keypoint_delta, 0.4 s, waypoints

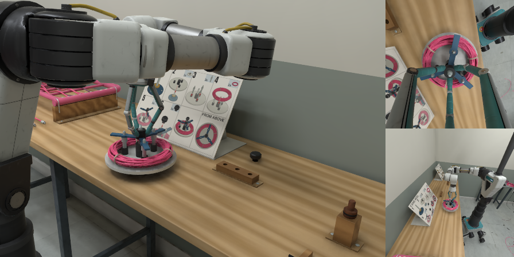R -145 404 1046, 0 100 0, -100 0 0, 24, tips 0 -19 199, 16 9 200, -16 10 199. Camera 522, 1 35 94, 100 -2 0

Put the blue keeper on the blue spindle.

R500499500505500500496500500t500499500i502501500m499501500
